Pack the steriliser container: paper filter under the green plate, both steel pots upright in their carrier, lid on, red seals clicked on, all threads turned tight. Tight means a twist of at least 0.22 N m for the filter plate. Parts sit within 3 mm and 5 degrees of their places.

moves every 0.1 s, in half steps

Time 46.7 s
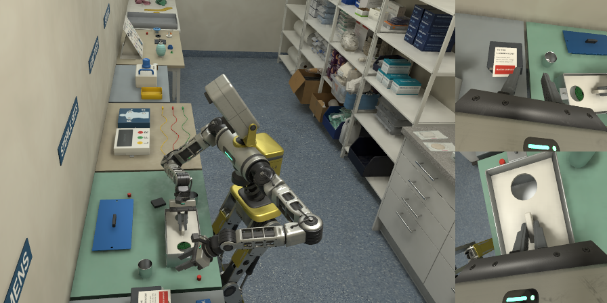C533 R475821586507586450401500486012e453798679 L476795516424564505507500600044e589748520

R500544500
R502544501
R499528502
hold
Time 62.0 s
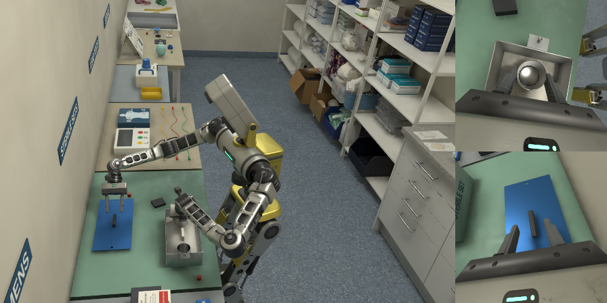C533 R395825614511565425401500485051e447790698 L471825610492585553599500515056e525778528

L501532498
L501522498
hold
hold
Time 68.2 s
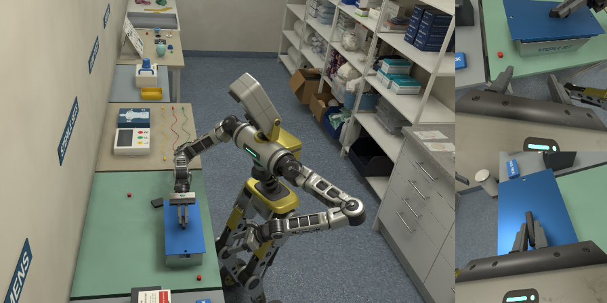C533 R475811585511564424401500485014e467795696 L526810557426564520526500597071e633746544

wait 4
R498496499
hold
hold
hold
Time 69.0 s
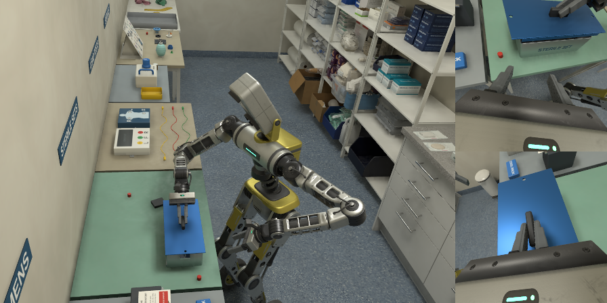C533 R475810585511564424401500485014e467795696 L526810557426564520526500597071e633746544

R499512502500502500500
R499524502
R501528503
R501522503
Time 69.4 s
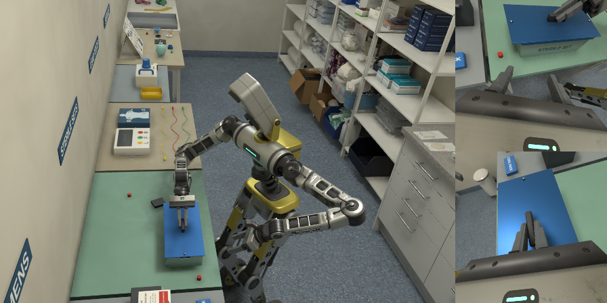C533 R475815585511564424401500486014e468797697 L526810557426564520526500596071e633746544

hold
R500502500
R500498500
hold
L503502499499500497500
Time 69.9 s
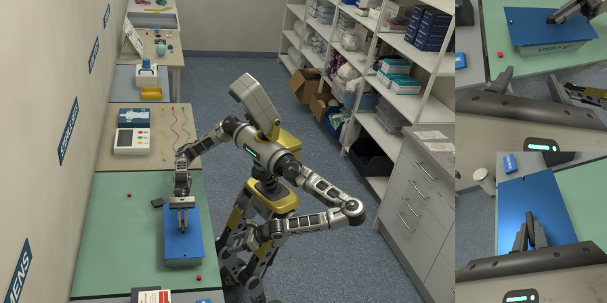C533 R475816585511564424401500486014e469797697 L526810557426564520526500597071e633746544

L510516485495498485500
L523532468488498470500
L538548448480494453500
L540558436477490445492
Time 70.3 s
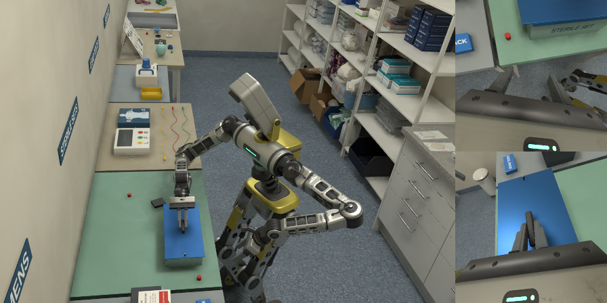C533 R475816585511564424401500486014e469797697 L532817549445583511524503597071e631748543

L501558432477480461500
L454552438479472487486
L415540460488470513500
L397528478500470532495e438554482
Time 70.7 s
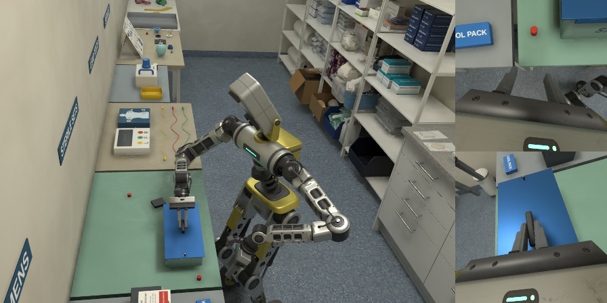C533 R475816585511564424401500486014e469797697 L521827538449586492505512599050e620760537

L385516491509472547500
L387508498514476551500
L412504504514484540500
L444500506510490528500
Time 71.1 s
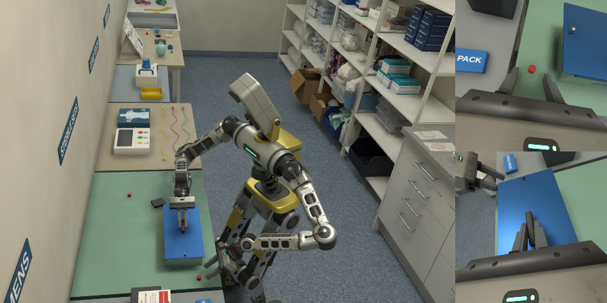C533 R475816585511564424401500486014e469797697 L501829537427568489487502599050e610771536

L473498504507496516500
hold
hold
hold
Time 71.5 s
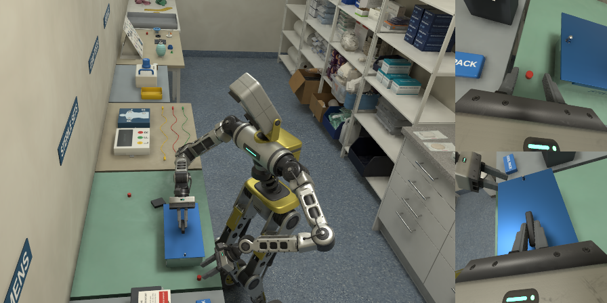C533 R475816585511564424401500486014e469797697 L499829538424565489486500599050e609773536

R500500500499500502526 L492516499499500502497
L482530497
L481534499499500502487
L486526499500500500480
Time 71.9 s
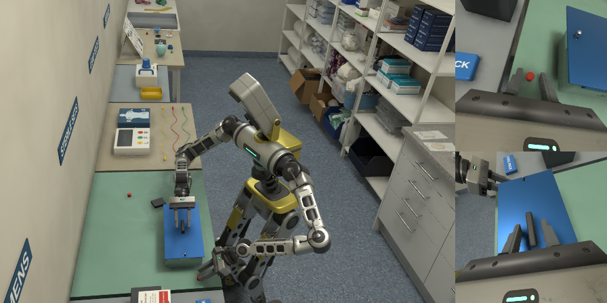C533 R475816585510564424401499486040e469797697 L496835537424564489486500599027e606777537

L490518498
L492512499
hold
hold
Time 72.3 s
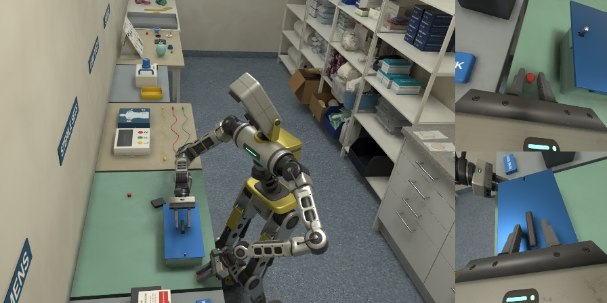C533 R475816585510564424401499486040e469797697 L494837537424564489486500599027e604779537

hold
hold
L500500500500500500473
hold
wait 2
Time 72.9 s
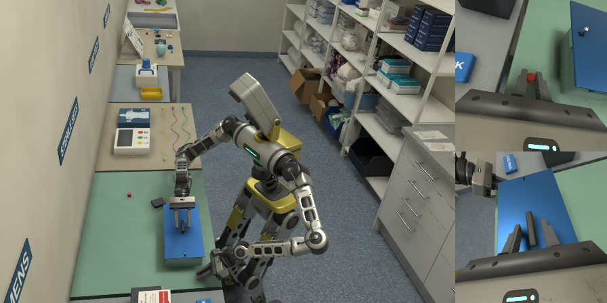C533 R475816585510564424401499486040e469797697 L494837537424564489486500599017e604779537

R499496502 L500498500
R499484508 L500486500
R498470516 L506474502
R497464518501502498500 L530466523
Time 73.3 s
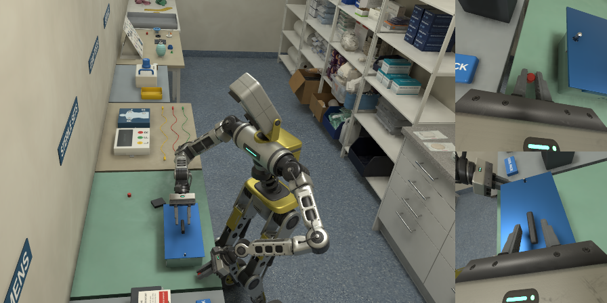C533 R475812588510564424401500486040e468796699 L495833538424564489486500599017e605778537

R491464522 L558464545
R471464540500506500500 L568462555
R447466563500512500500 L565458558
R433478577500514500500 L555448563
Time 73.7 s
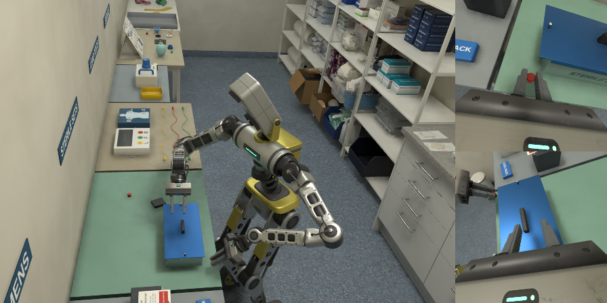C533 R469806596507564424400500491040e466792706 L507826548424564489486500599017e617771538

R429492581500514500500 L540442561500500500500
R427506581500516500500 L506436550
R428512579500516500503 L470436533e468510489
R428516579500514500500 L436452509e439530484
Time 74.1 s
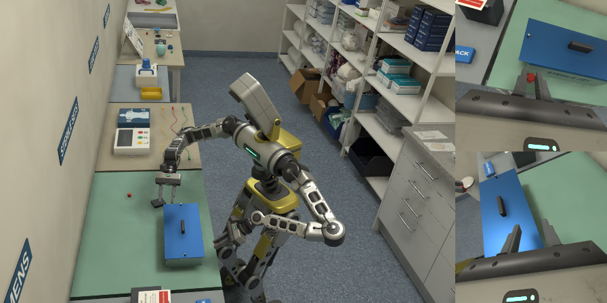C533 R452806615497564423400500504043e467786724 L508811559424564489486500599017e618768538

R427520581500514500500 L418470484e426540486
R428524579500516500500 L410486466e422538490
R428524579500516500503 L412494461499500502500e427530494
R428526579500514500500 L435500468
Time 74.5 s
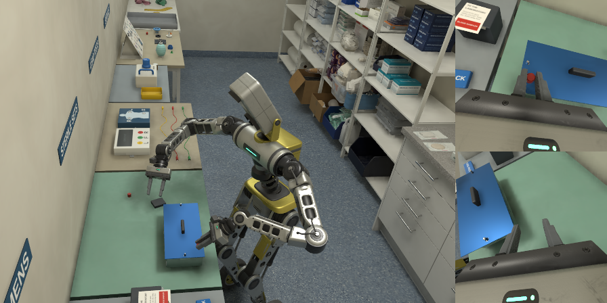C533 R436811632489564424401500515046e472778738 L490809552424564489486500599017e602775535

R430528580499514502500 L459502477
R430530578499516502500 L483502489
R430532578502516501504 L495500496
R429534575502516501500
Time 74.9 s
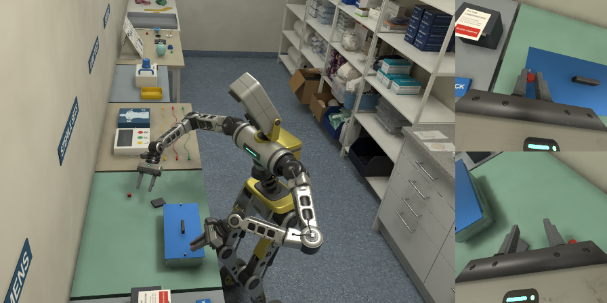C533 R423817646481564425403500524050e475772745 L486809550423563489486500599017e597777535

R429536575500516500500
R428540572500514500500
R432544568500514500500
R450538545500512500500
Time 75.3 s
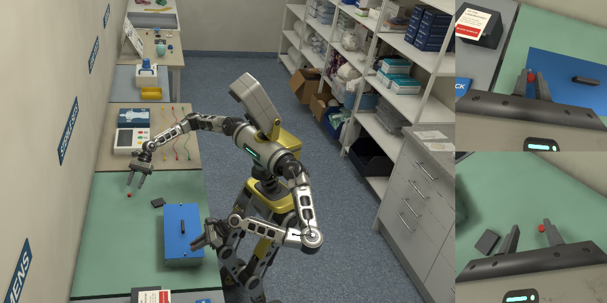C533 R407826663473564428406500535050e477774746 L486809550423563489486500599017e598777535

R470530522
R484514507502504501500
hold
hold
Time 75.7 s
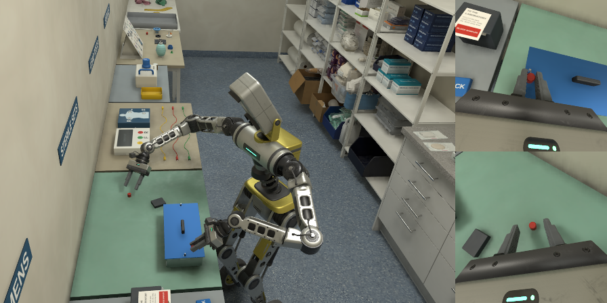C533 R404829665471564429407500538050e477776744 L486809550423563489486500599017e598777535

R502500501500500500500
hold
hold
L474508496
L449516493501500498500
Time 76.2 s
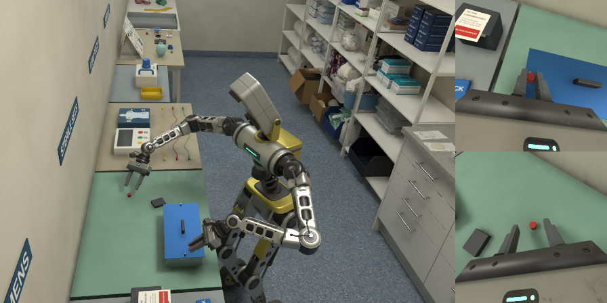C533 R404829665471564429407500538050e477776745 L483810549424564489486500599017e596777535

L457520496
L482514497
L498512499
L500512500
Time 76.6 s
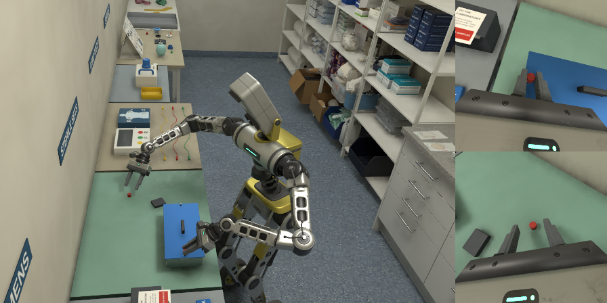C533 R404829665471564429407500538050e477776745 L479813548424564489486500599017e590780536

L500512500
L500510500
L500508500
hold
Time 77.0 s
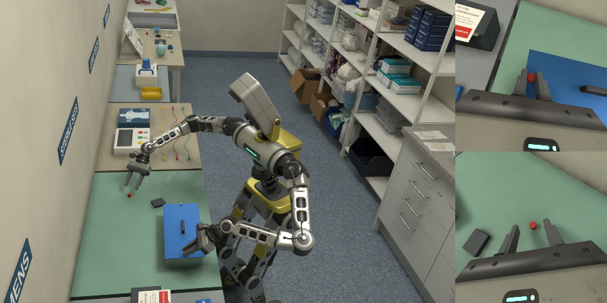C533 R404829665471564429407500538050e477776745 L479815548424564489486500599017e591781537

hold
hold
L500506500
L502514501
L502520501
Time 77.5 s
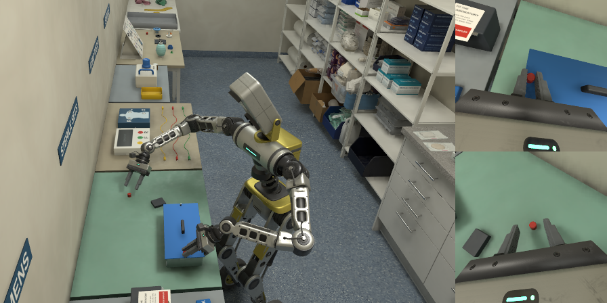C533 R404829665471564429407500538050e477776745 L479816548423563489486500599017e591782537

L502524501
R498502499 L503526499
hold
hold
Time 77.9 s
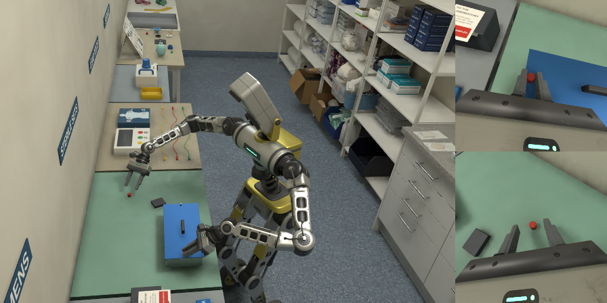C533 R404829665471564429407500538050e477776745 L479816548422562489486500599017e591782537

hold
L502516501
L502510501
L500502500
L500496500
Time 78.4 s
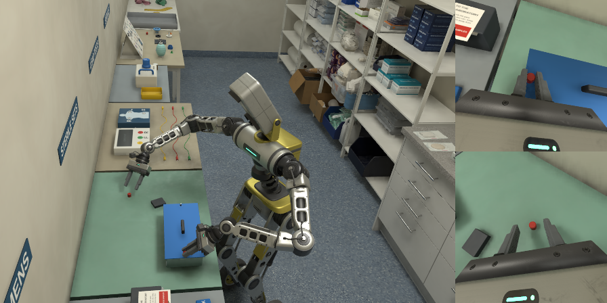C533 R404829665471564429407500538050e477776745 L479816548424564489486500599017e591782537

hold
hold
L500494500
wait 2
R497518490 L500494500499500502519
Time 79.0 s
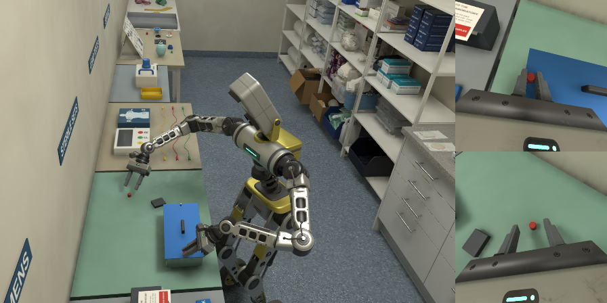C533 R404829664471564429407499538050e477776745 L479816548424564489486500599017e590782537

R492534482500498500485
R491536479 L500496500500500500500
R493528484500500500491
R496520490
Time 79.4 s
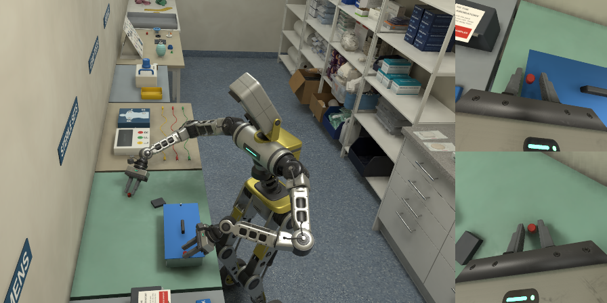C533 R402836661472564429407500537027e476782740 L479815548424564489486500599036e590781537

R497512492
R499506497
hold
hold
R500500500 L500500500
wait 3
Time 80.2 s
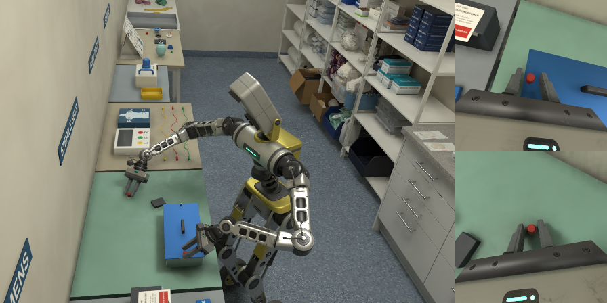C533 R402837660471564429407500537027e475783738 L479815548424564489486500599036e590782537

R500500500500500500473
hold
hold
hold
R500498500 L502498501
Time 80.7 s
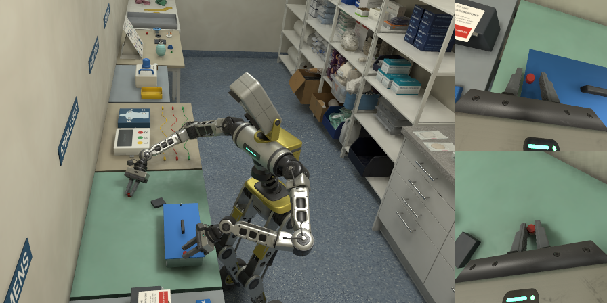C533 R402837660471564429407500537017e475783738 L479815548424564489486500599036e590782537

R500488500 L508488501
R505472498500498500500 L514478501
R536456484500488500500 L518468503
R573448469500476500500 L518462503500496500500e508478490
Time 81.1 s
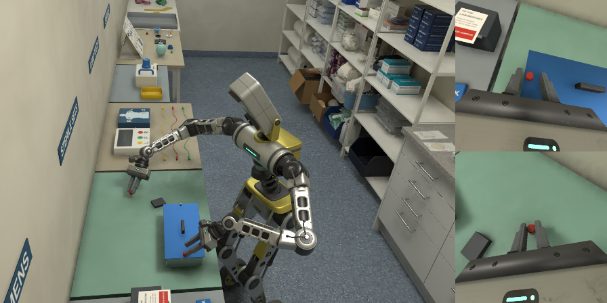C533 R407830658475564428405499532017e475780741 L482810549424564489485500599036e593779536

R593448462500470500500 L508440512501476498500e477488493
R597452461498470499500 L497420518501458498500
R598456459499470497500 L493426519500458500500
R599458458499468497500 L496452511499472502500
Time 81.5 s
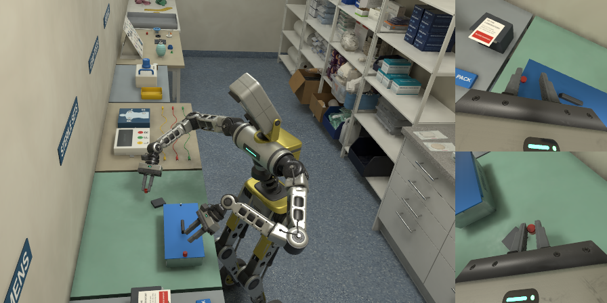C533 R428820650492564424401500511017e477773746 L482796552429564471462500592036e584778536

R601460458500468500500 L499478504499486502500
R601462458500470500500
R601464456500470500500
R599466456500470500500
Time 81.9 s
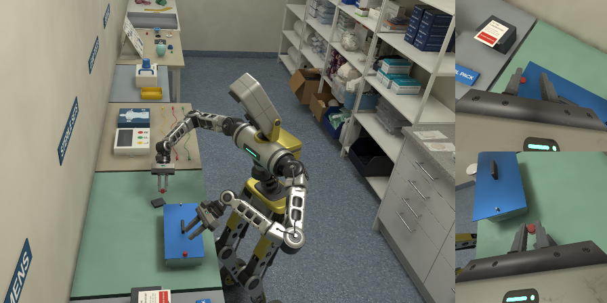C533 R449812641509565424401500488017e476771747 L482794552430564468458500591036e581779536

R600472454498470499500
R595478452498470499500
R570490459500478500500
R542500471500486500500
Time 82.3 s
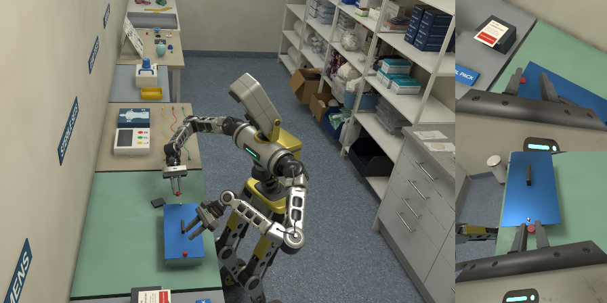C533 R466809632522564427404499470017e474776742 L482795552430564468458500591036e581779536

R519504486
hold
hold
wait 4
R500502500 L497500501
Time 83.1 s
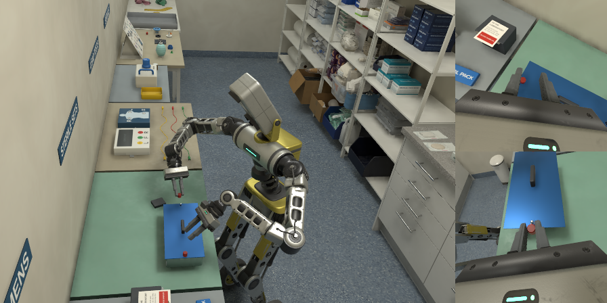C533 R468809631524564427405500469017e473778740 L482795552430564468458500591036e581779536

hold
L498500499
hold
hold
R508506475
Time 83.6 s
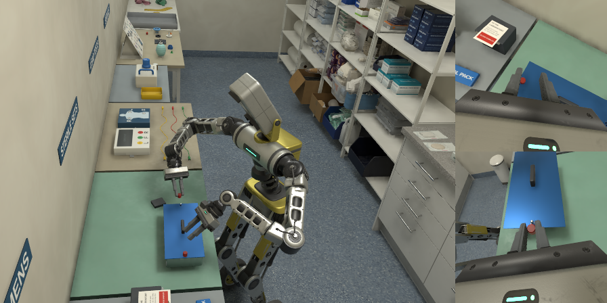C533 R468810630523564427405500469017e473778740 L481795552430564468458500591036e580779536

R514514454
R512518460
R505514483500500500500
R501512498
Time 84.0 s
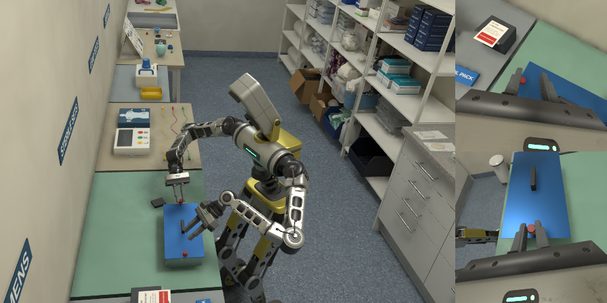C533 R470813624524564427405500469017e472784734 L481795552430564468458500591036e580779536

R502512501
R500512500
R500512500
hold
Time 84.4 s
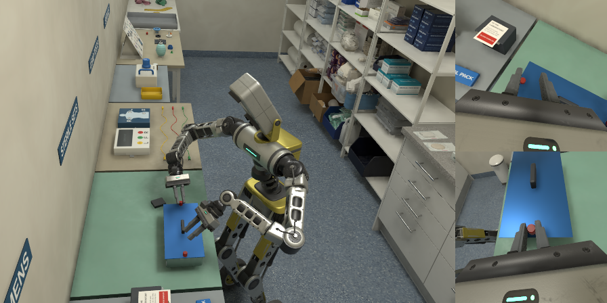C533 R470815623524564427405500469017e472785734 L481795552430564468458500591036e580779536

hold
hold
R499508502
R499516502
R499520502
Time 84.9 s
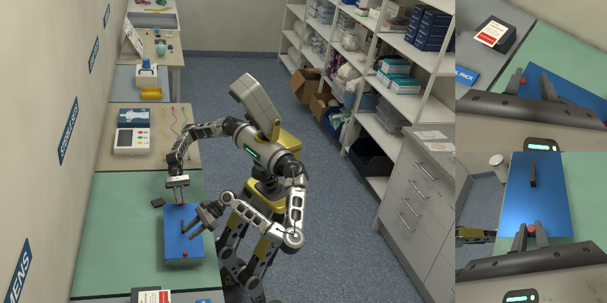C533 R470816623524563426405499469017e473785734 L481794552430564468458500591036e580779536

R499524504503500499500
R499526504
hold
hold
R499518502
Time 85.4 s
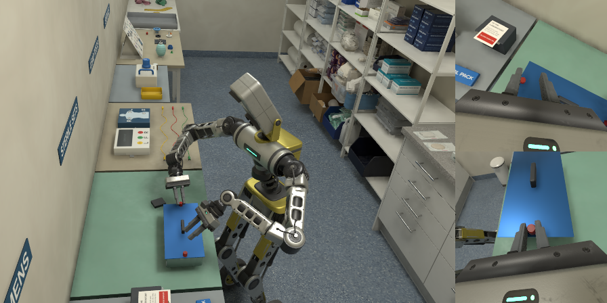C533 R470816623524562425405499469017e473785734 L481794552430564468458500591036e580779536

R499510502
R499502502
R500496500
hold
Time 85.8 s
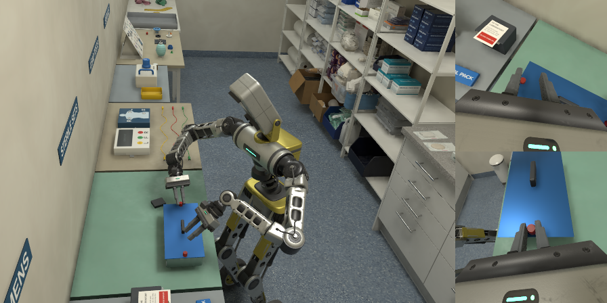C533 R470816623524564427405500469017e473785734 L481795552430564468458500591036e580779536

R500494500
hold
hold
R500498500500500500519
R500500500
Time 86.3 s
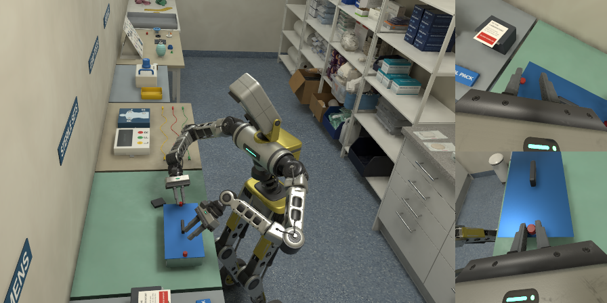C533 R470816623524564427405500469031e473785734 L481794552430564468458500591036e580779536

hold
R499502502
R499488508
R496474516501500498514
